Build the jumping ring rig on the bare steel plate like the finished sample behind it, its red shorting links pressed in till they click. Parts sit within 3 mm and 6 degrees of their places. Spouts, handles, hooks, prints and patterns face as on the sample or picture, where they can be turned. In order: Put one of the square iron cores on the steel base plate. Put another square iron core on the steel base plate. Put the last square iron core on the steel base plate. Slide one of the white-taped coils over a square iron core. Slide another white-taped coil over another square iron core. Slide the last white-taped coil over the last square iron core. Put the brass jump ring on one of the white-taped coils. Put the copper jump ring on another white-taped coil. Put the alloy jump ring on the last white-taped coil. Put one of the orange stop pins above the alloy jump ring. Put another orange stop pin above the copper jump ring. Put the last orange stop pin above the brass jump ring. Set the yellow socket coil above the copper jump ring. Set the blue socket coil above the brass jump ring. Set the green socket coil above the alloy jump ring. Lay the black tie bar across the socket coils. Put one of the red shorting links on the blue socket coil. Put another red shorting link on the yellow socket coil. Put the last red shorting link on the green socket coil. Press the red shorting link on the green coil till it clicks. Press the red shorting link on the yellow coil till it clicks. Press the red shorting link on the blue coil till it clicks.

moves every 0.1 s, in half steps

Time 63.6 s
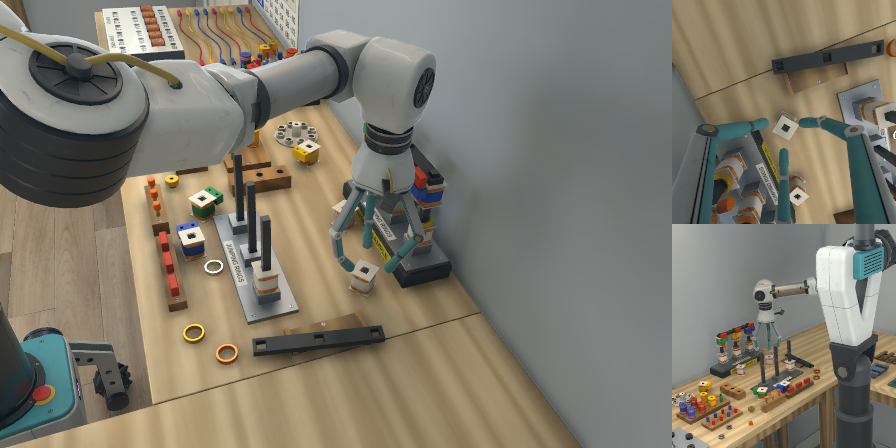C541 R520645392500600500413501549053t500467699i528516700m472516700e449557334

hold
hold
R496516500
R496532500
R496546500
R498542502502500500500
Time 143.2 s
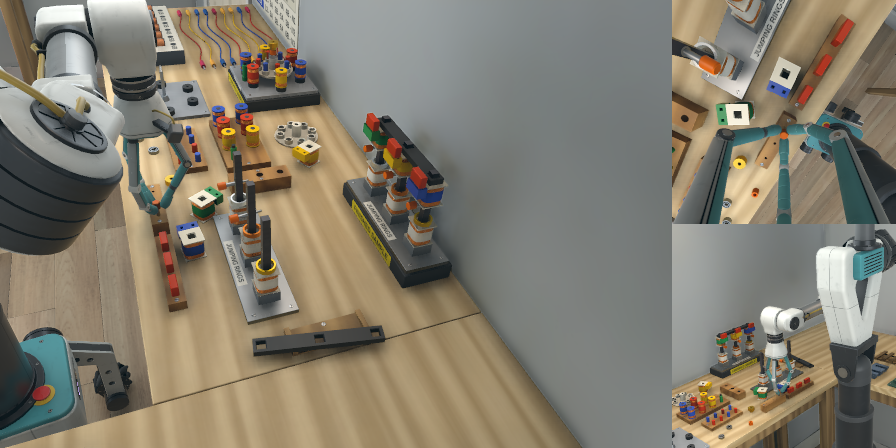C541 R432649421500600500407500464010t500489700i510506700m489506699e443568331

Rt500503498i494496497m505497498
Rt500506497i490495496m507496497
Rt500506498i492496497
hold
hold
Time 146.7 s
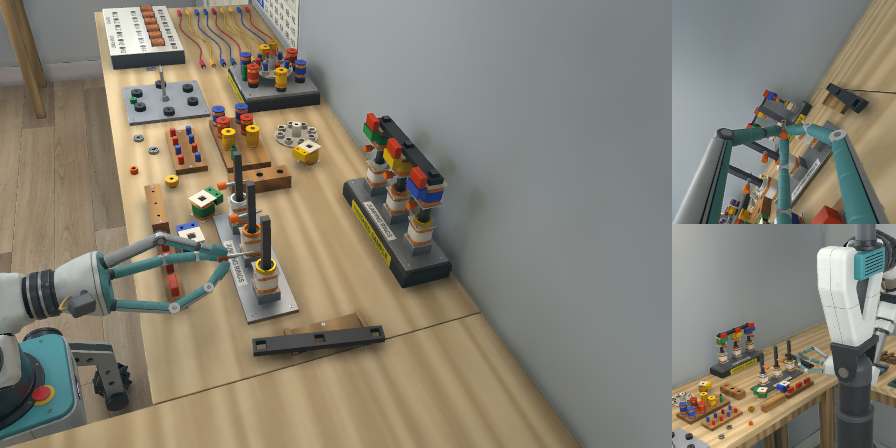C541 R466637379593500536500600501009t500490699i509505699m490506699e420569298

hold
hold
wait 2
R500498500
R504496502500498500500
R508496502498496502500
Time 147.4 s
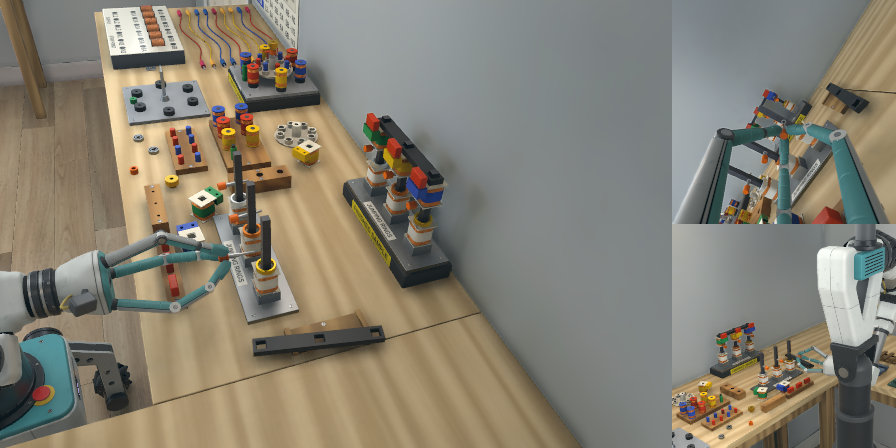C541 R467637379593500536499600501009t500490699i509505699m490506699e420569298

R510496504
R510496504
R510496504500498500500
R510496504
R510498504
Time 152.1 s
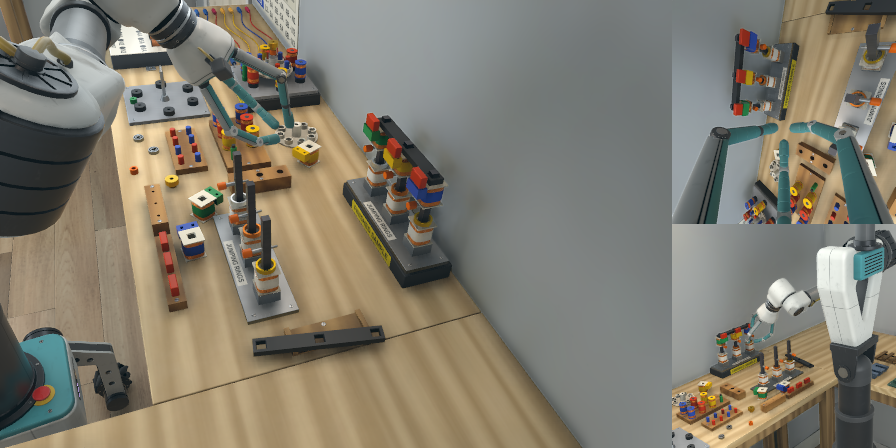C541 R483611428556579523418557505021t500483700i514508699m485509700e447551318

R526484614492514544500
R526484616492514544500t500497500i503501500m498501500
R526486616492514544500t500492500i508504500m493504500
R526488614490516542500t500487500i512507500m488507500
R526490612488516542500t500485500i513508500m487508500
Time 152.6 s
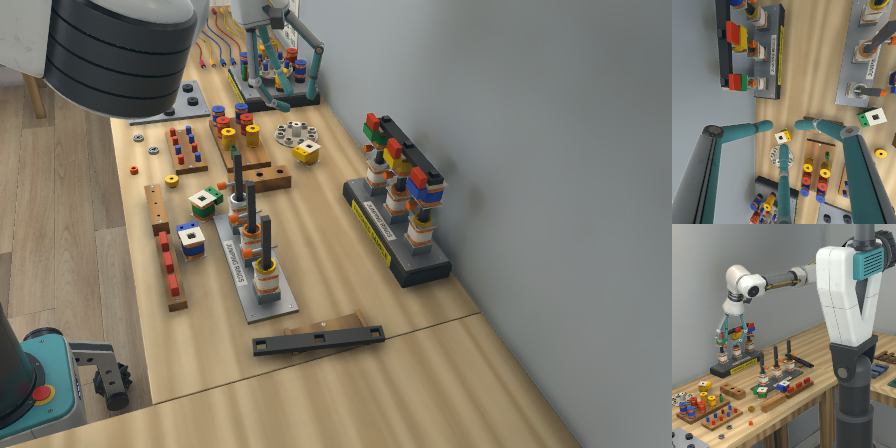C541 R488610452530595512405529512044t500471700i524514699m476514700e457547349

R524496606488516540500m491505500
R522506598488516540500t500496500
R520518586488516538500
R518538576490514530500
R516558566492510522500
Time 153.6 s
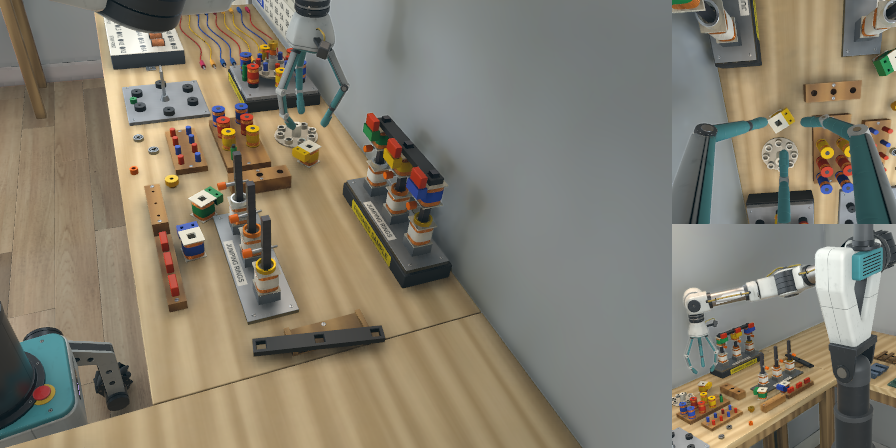C541 R492638476499600500403499522058t500465700i531518699m470518700e447550397

R498574500e476522528
R498540500e486512520
R496518500e492508512
hold
hold
hold
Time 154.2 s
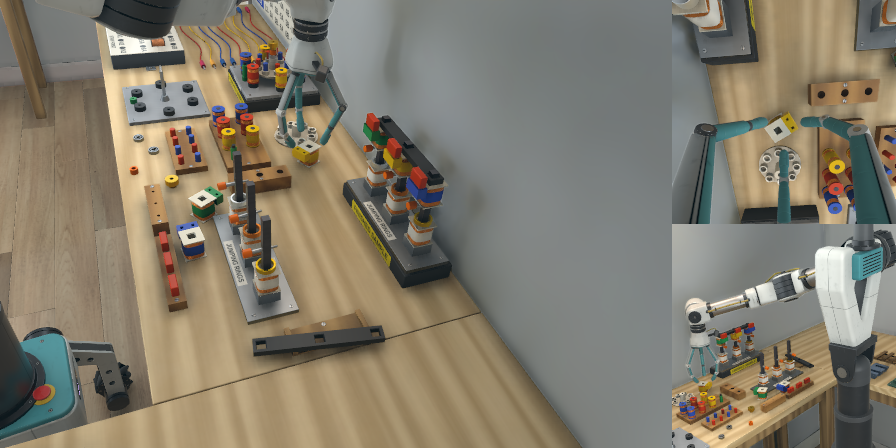C541 R492645477500600500403500522058t500465700i531518699m470518700e444553400

hold
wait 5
R494516498500498500500
R494534498500496500500
R494546498498492500500
R498542498498492500500
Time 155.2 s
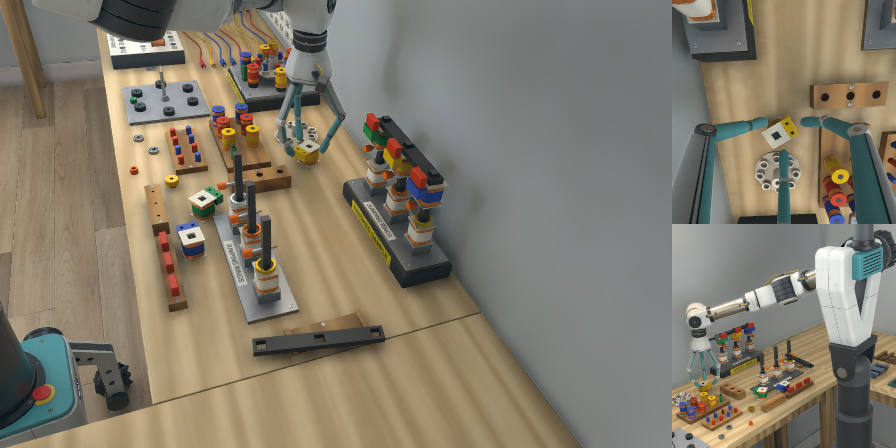C541 R492651476500600500402500520058t500465700i531518699m470518700e442555402

R496526500
R496512498
hold
Rt500503500i498499500m503499500
Rt500505500i496498500m505497500
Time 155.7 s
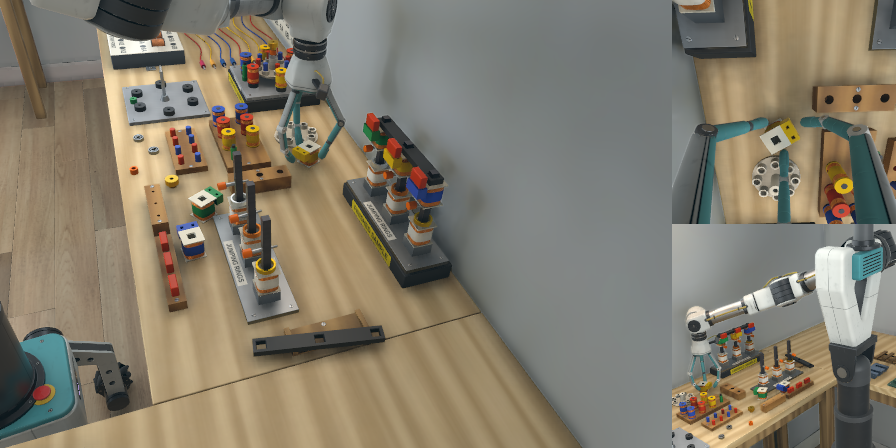C541 R492654476500600499402500518055t500467700i530517699m471517700e440556404

R496498500t500505500i496498500
Rt500506500i496498500m504497500
Rt500506500i496497500m505497500
Rt500506500i496497500
Rt500506500i496498500m505497500
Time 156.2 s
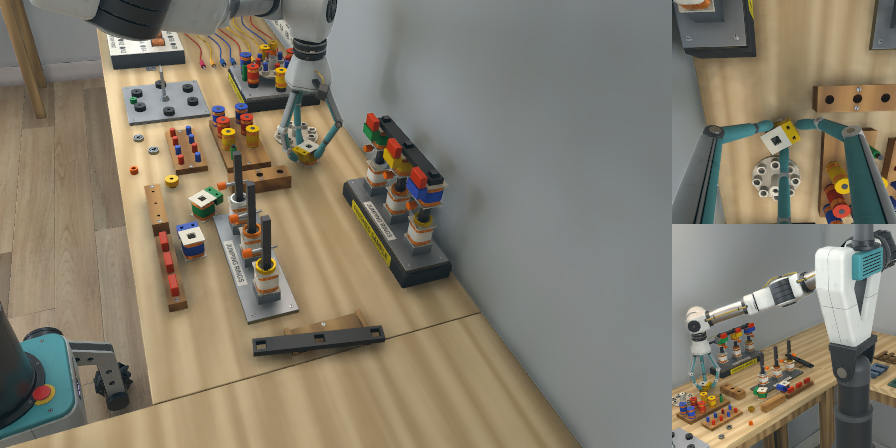C541 R492654476500600499402500518040t500475700i523513699m477514700e440556405

Rt500500499i496498500m500500499
Ri496498500m500499499
Ri496498500
Rt500506499i496498499m506496499
Rt500507499i496497498m508496498
Ri497498499m506496499
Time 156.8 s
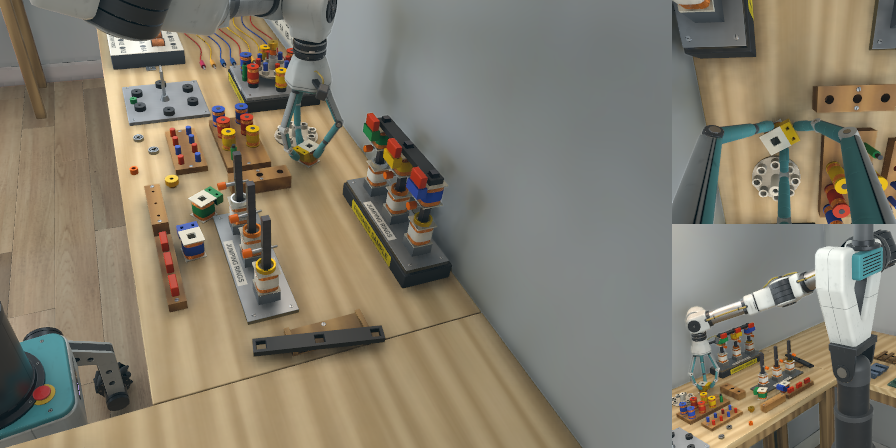C541 R492654476500600499402500518036t500476699i519511699m478514699e440556405

Rt500504500
Ri496498499
Rt500504499
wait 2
R496480498500502500500
R494462492500506500500
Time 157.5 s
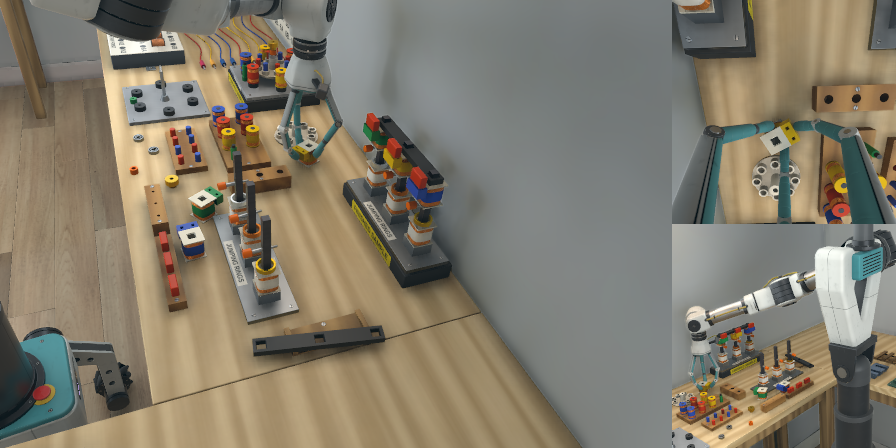C541 R492653476500600499402500519036t500476699i519512699m478514700e440556404

R488446468500512500500m506495498
R480440438500516500500i496498499
R472436410500516500500t500505499i495498499m507494498e558498356
R466430394500516500500t500506499
R464428388500516500500
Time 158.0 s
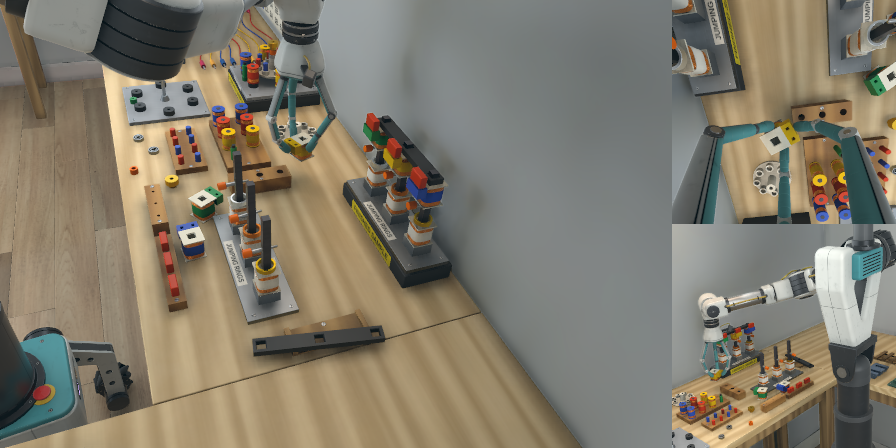C541 R488640461501600500404501529035t500476699i519512699m478514700e451555380

R462428386500518502500m508494498
R462428386500518502500
R464428388500520502500
R464428388498520502500
R462430388498522502500
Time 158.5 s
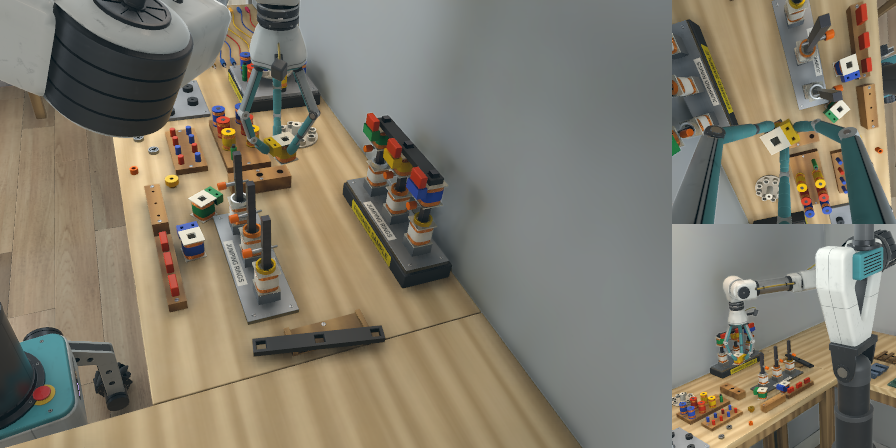C541 R481626436500600500410500543035t500476700i519512699m478514700e455553350

R462430386498520502500
R462430386498520502500
R464428386498518502500
R464432388498516502500e478454386
R466442396498518502500
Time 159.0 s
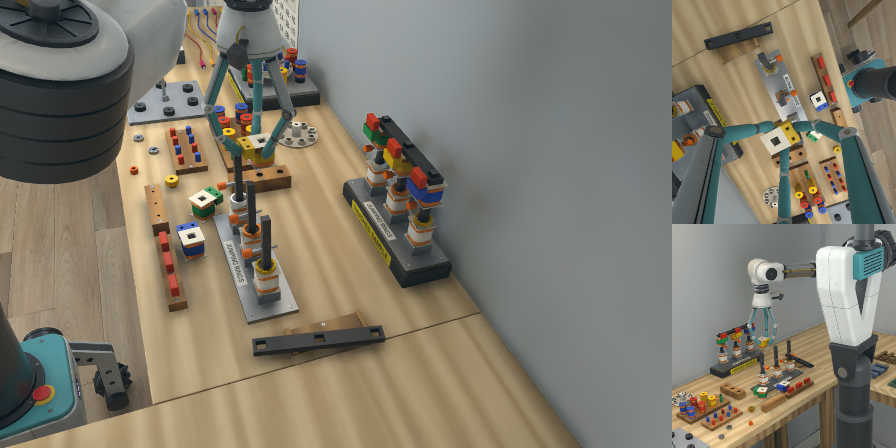C541 R473611412500600500416500555035t500476700i519512699m478514700e452546325

R470456410500520502500
R480486442500518502500
R488512470500514502500
R494520494498508500500
R498514500498504500500
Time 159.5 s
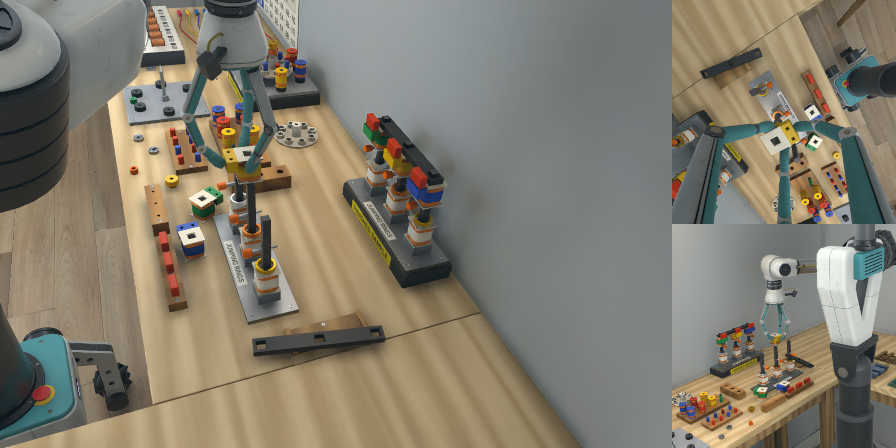C541 R470611402499600500423500564035t500476700i519512699m478514700e448542313

R498502502
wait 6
R498498502
hold
hold
hold
hold
R498500502502498498500
R498504502502496498500
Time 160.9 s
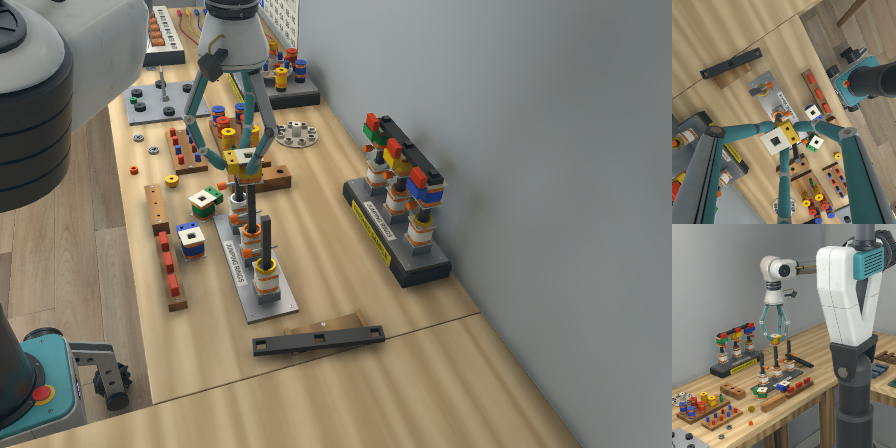C541 R471611402499600500423500564035t500476700i519512699m478514700e448543314

R498508500504496498500
R498508500
R498506500502498498500
R498506502
R496506502
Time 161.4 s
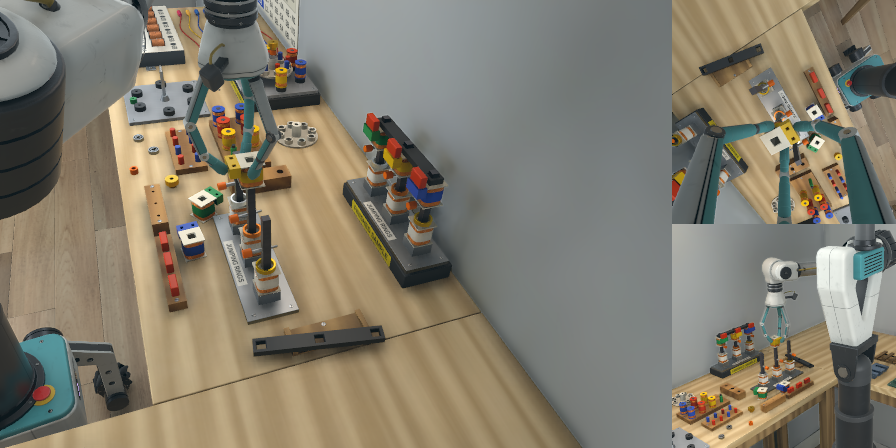C541 R471613402501600502422499562035t500476700i519512699m478514700e447543312

R496508502
R496508500
R496508500
hold
R498500502
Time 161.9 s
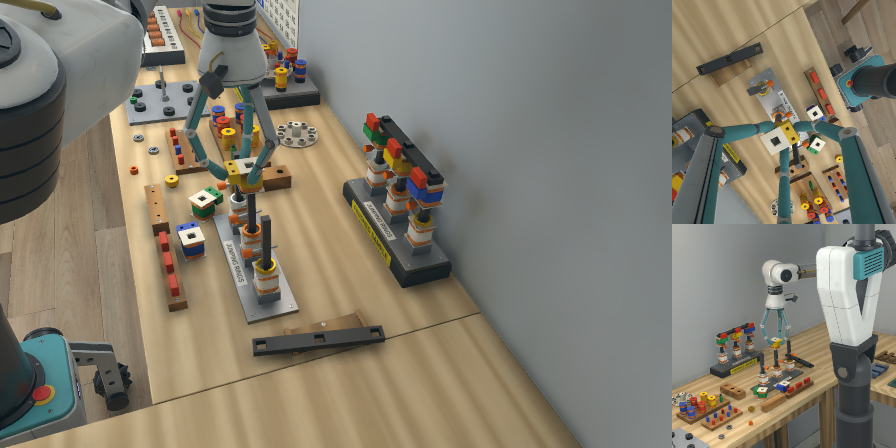C541 R471615402500600501421500562035t500476700i519512699m478514700e446544312

hold
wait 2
R498524500
R498550500
R496566500
R496560500t500505499i497498499m506496498
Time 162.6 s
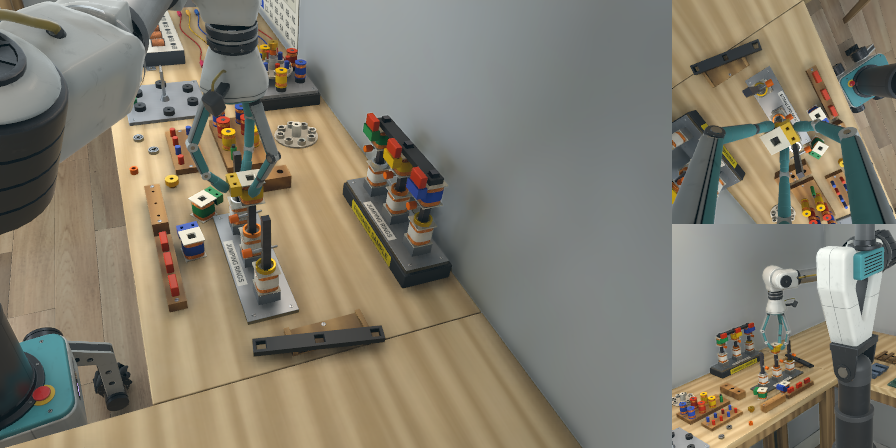C541 R471622402500600501422499562035t500476700i519512699m478514700e446547313

R496538502t500502500i499499500m502499500
Rt500499500i501500500m499500500
Rt500499500i501501500m499500500
Rt500498500i502501500m498500500
Rt500497500i502502500m498501500
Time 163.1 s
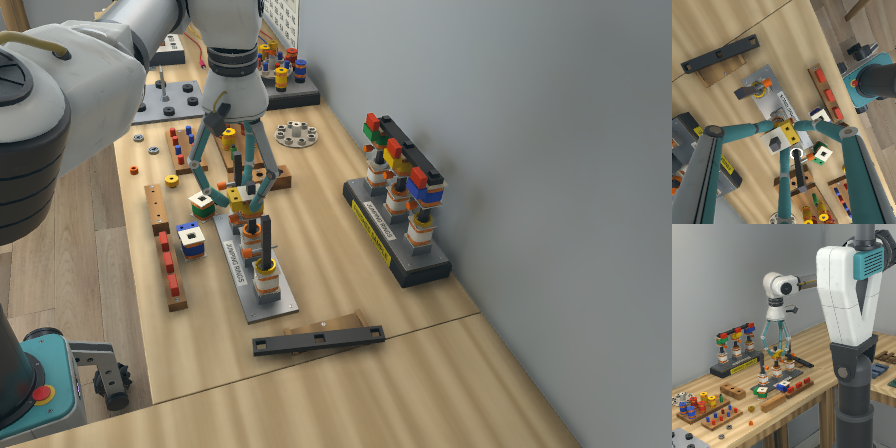C541 R471627402501600502421500562039t500475700i521513699m476515700e445549313

Rt500494500i505503500m495502500
Rt500492500i508504500m494503500
hold
hold
hold
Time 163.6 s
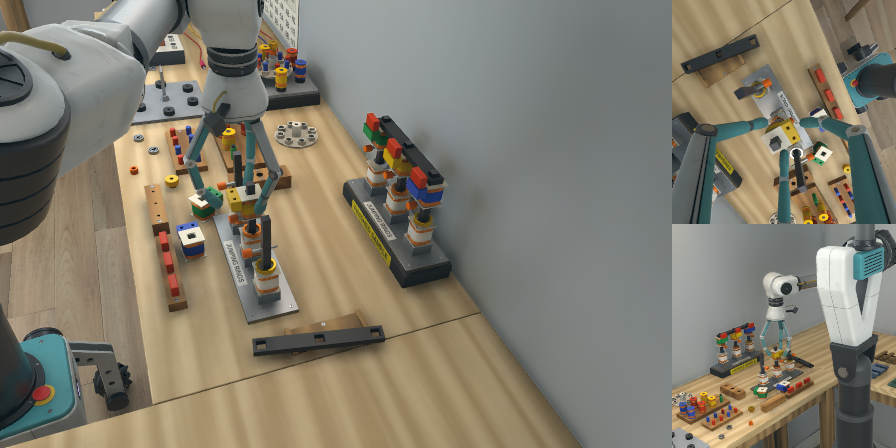C541 R471627402501600502421500562056t500466700i529517699m470518700e445549313

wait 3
R496478500
R496460500500502500500
R496454502500512502500
R492464504500526502500
R482480508500538504500
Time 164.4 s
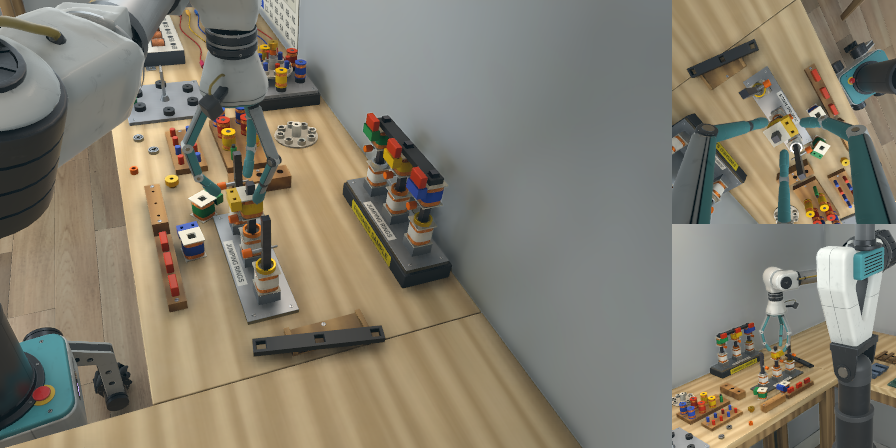C541 R471621402500600502425499566056t500466700i529517699m470518700e446547313

R470490512500544504500
R454498518498546504500
R442502522498546504500
R440506522498544504500
R446506520500542502500
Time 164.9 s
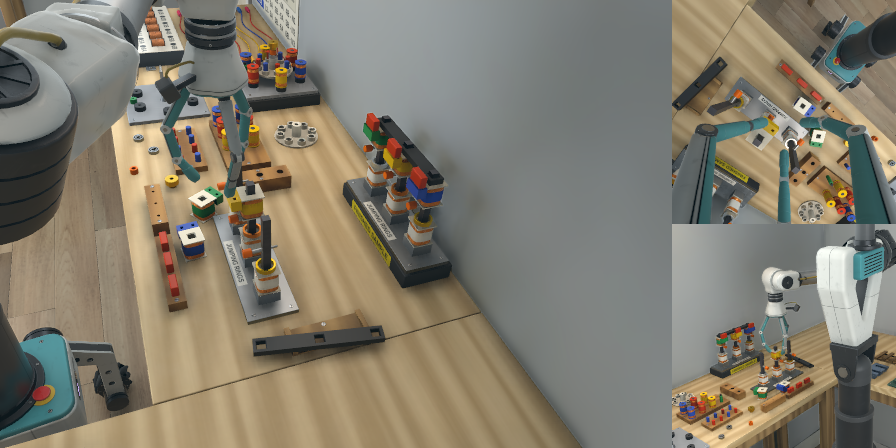C541 R462621405498600501451498587056t500466700i529517699m470518700e445550315

R456510516498542504500
R462512514498544504500e498512504
R468516512498546504500
R470520510498546504500
R474524510498546504500
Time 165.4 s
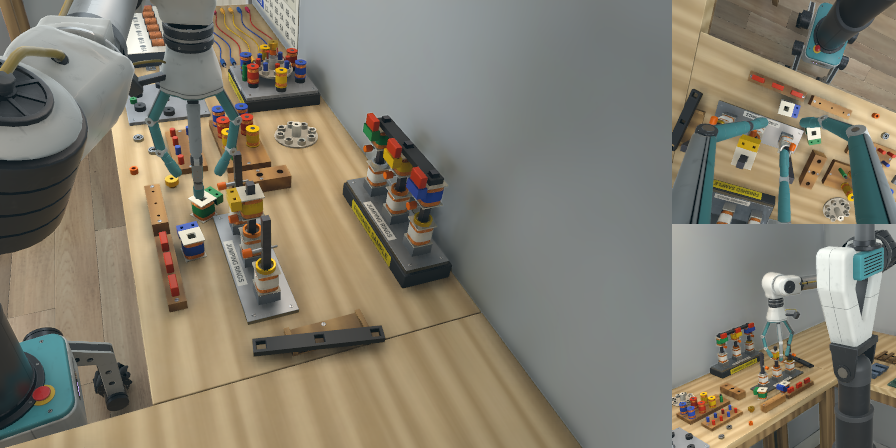C541 R454624408496600501482498598056t500466700i529517699m470518700e445554317

R476528510498546504500
R480534510498546502500
R482538508496546502500
R484542504496546502500
R486546504496546504500
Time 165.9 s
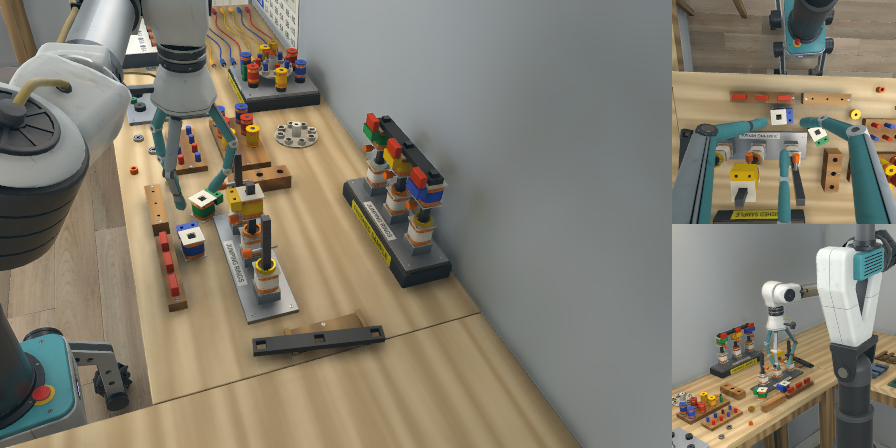C541 R450632410494600501516500599056t500466700i529517699m470518700e443559319

R488552504498546504500
R490554504498546504500t500501500m501499500
R494554502496542502500
R496548502496536502500
R496532502498524500500
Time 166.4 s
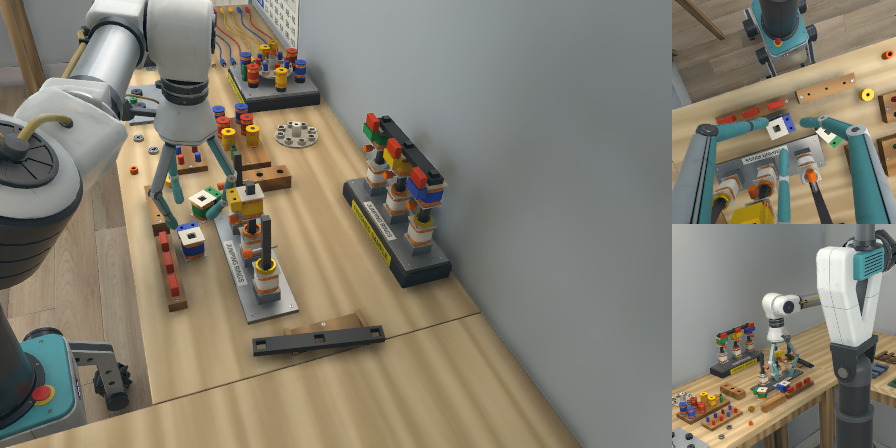C541 R448643410491600500547504588055t500466700i529517699m471517700e439566320

hold
R498502500
hold
R498498500500500500500
hold
hold
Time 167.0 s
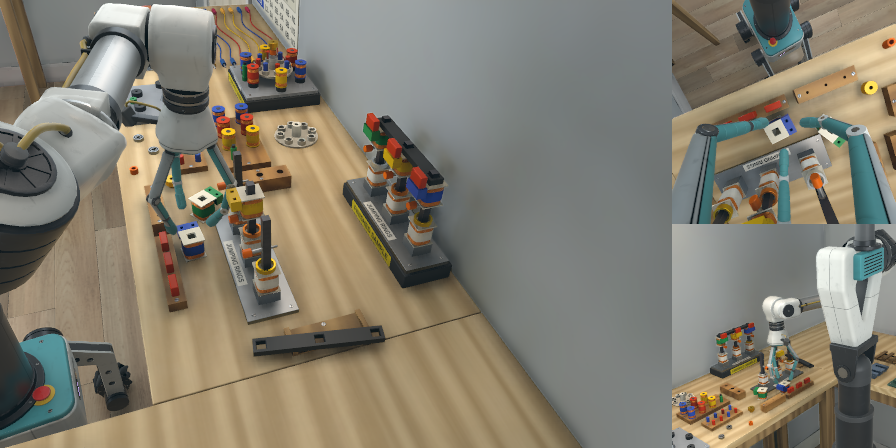C541 R448646410491600501551504586055t500466700i529517699m471517700e439567320

R498516500
R498534500
R498546500
R498542502
R498528500
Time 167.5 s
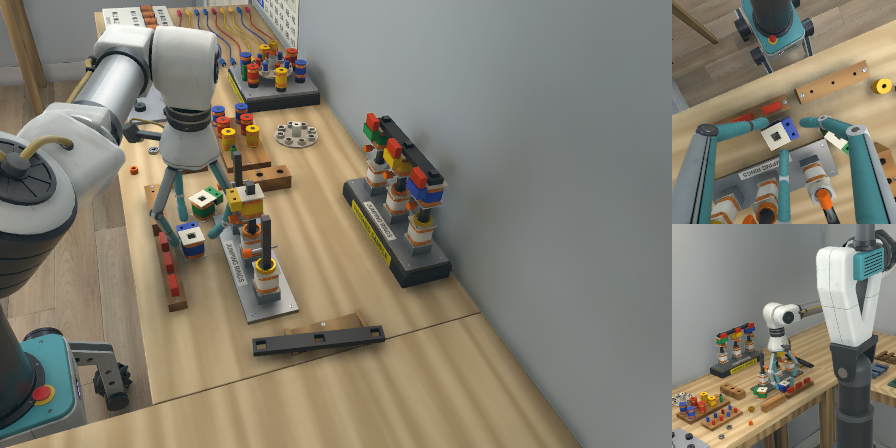C541 R448653410491600501551504586055t500466700i529517699m471517700e437569320

hold
hold
Rt500504499i498498500m503498499
Rt500506499i496497500m505497499
Rt500505500m505497500
Rt500504500i496498500m504498500
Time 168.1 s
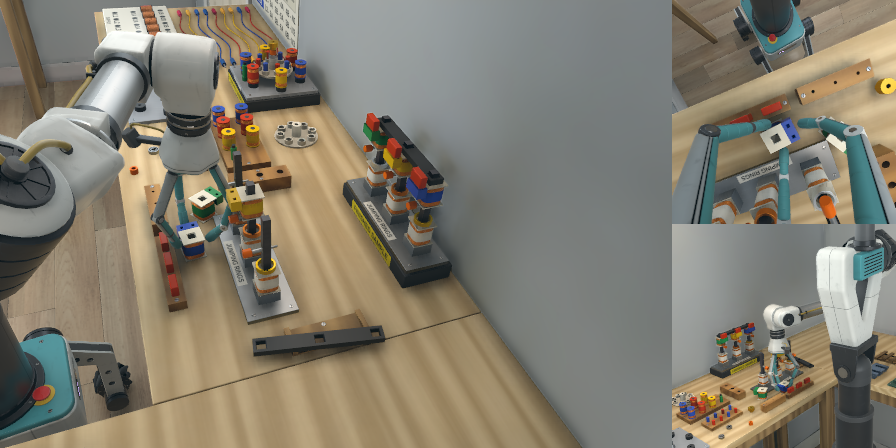C541 R448654410491600501551504586045t500472699i526515699m475514699e437570320

Rt500504500i496498500m504498500
R498498502t500505500i496498500m504497500
Rt500499500i496498500m500499500
Rt500499500i496498500
Rt500505499i496498499m506497499
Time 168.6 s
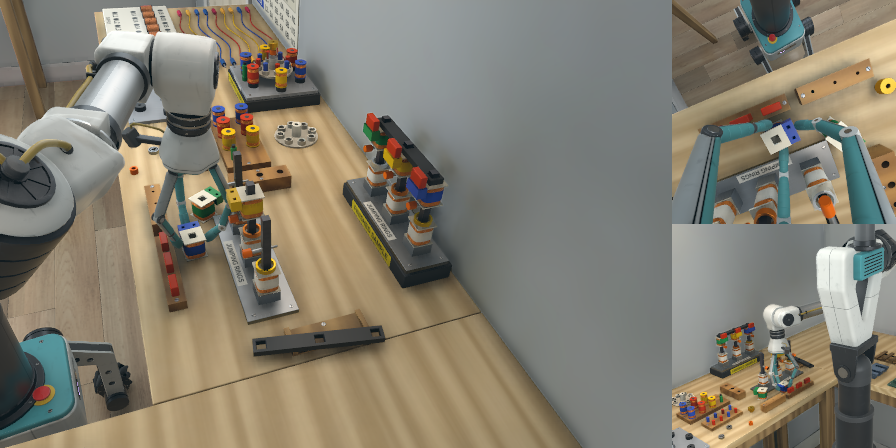C541 R448654410491600501551504586039t500473700i521512700m477513700e437570320

Rt500507499i495497498m508496498
Rt500505499m506496498
hold
hold
R498474500500494500500
R496450500500486500500
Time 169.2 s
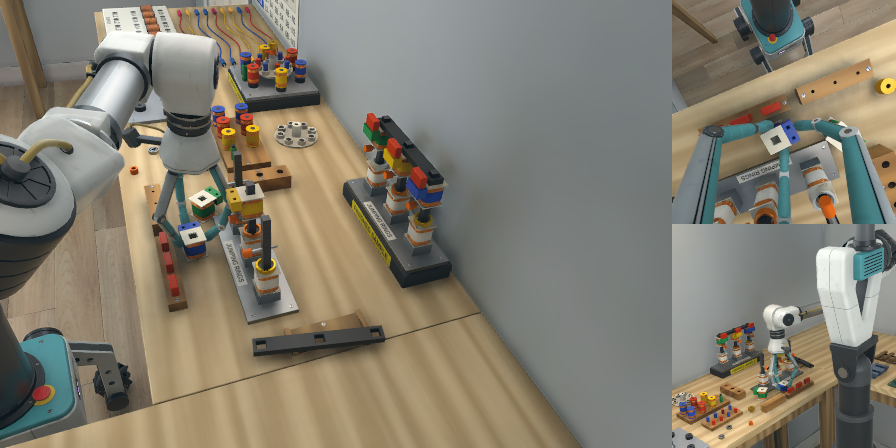C541 R448654410491600501551504586037t500475699i520511699m478513699e437570320

R498424502500474498500
R496414502500464498500
R498408502500458498500t500505499i495498499m506495498e528454498
R498408500500454498500t500506499i494498499m507495498
R500412500500454498500
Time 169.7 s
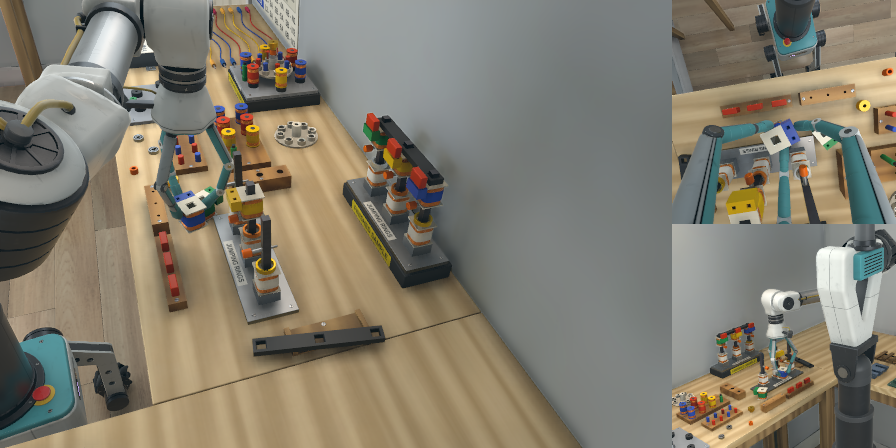C541 R448636410492600499528503596036t500475699i520512699m478513699e442562320

R502418496500454498500
R508424492498454500500i495497498m507494498
R514430486498454500500
R522436480498454500500
R528442474500456500500
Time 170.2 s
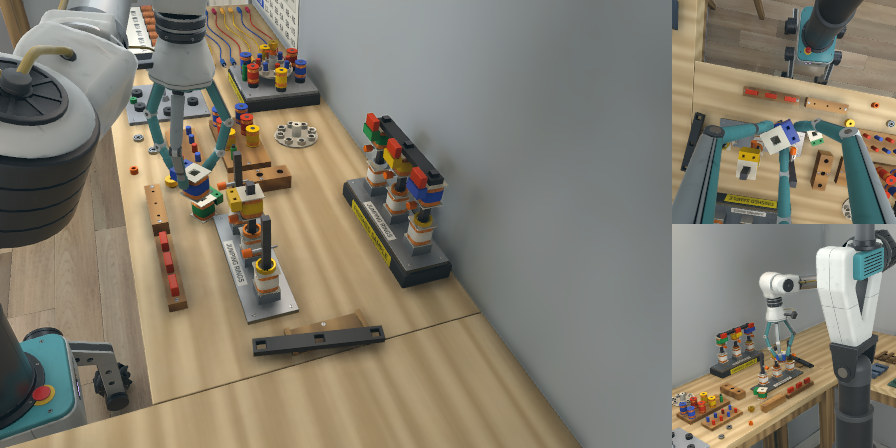C541 R451621408494600497494503600036t500475700i520512699m478513699e446554319

R536448466500456500500
R542452462500456500500
R548460454498454500500
R556464450498454500500
R568468438498456500500
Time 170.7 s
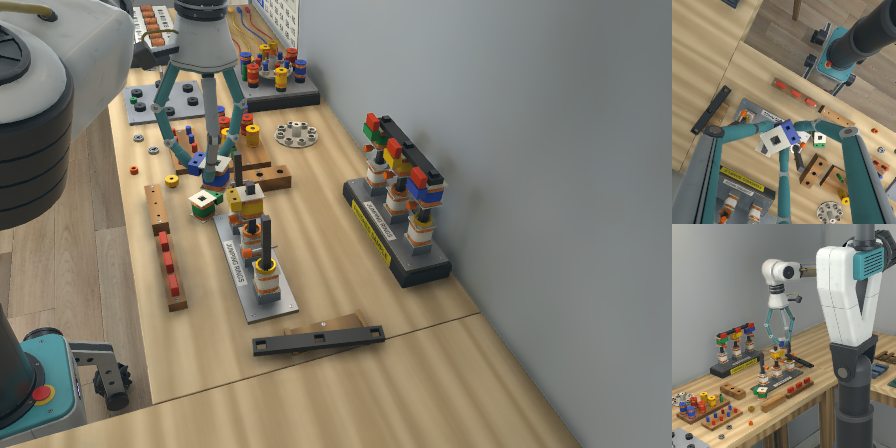C541 R461612399495600494461503592036t500475700i520512699m478513699e446546313

R576468432498458500500
R574472432498458500500
R564478440498456500500
R548488456498454500500
R532498472498456500500
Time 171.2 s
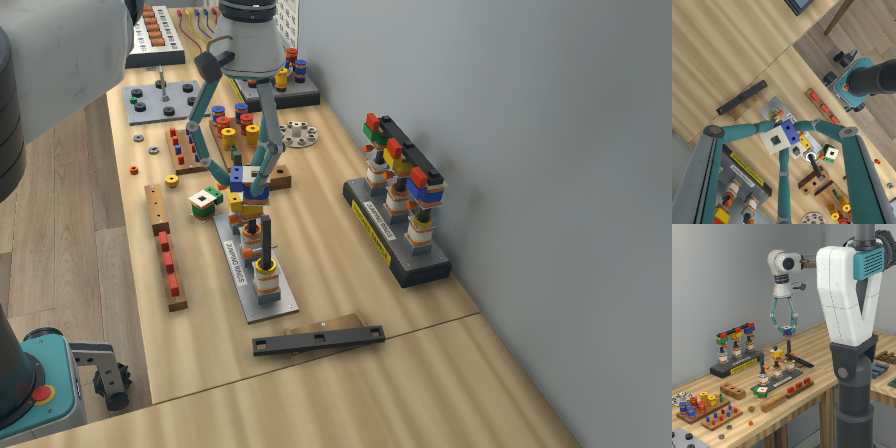C541 R476607385496600492434503575036t500475700i520512699m478513699e444539306

R514514486498460500500
R504524496498470498500
R498524500500482498500
R496512502500492498500
hold
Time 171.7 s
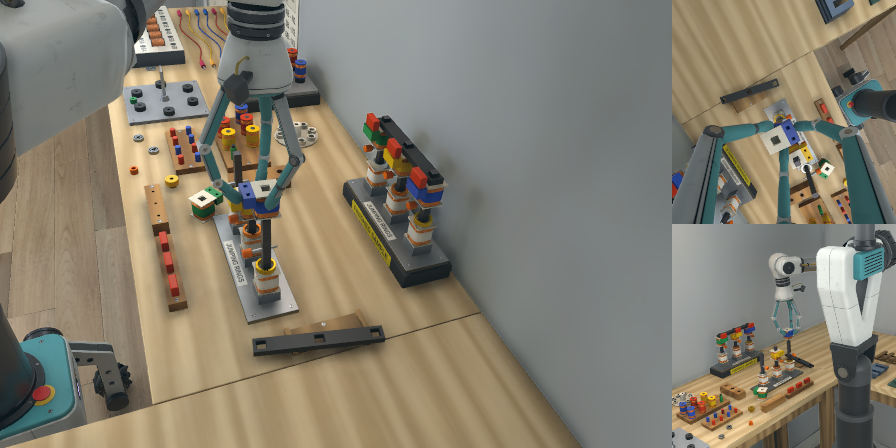C541 R478611383498600491420504560036t500475700i520512699m478513699e444540305

hold
R498496502500500500500
hold
hold
hold
R496498500
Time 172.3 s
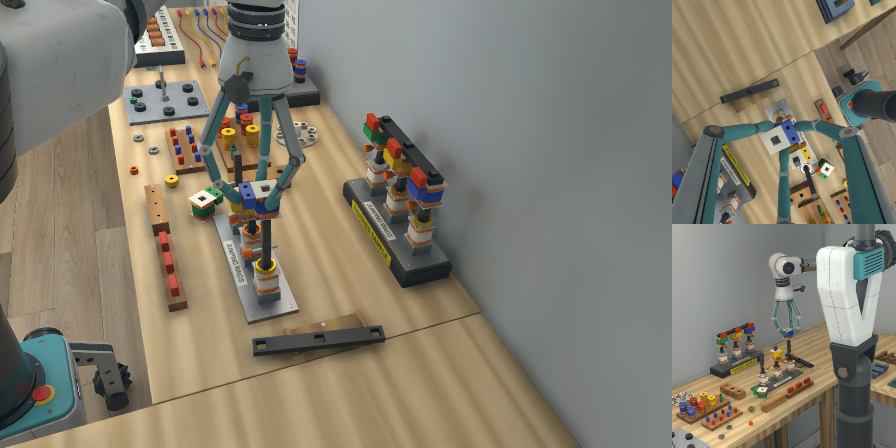C541 R478611383498600491420504560036t500475700i520512699m478513699e444540306

R496502500502498498500t500506498i496497499m508495498
R496506498502496498500
R496508498504496496500
R496508498
R496510498502498498500
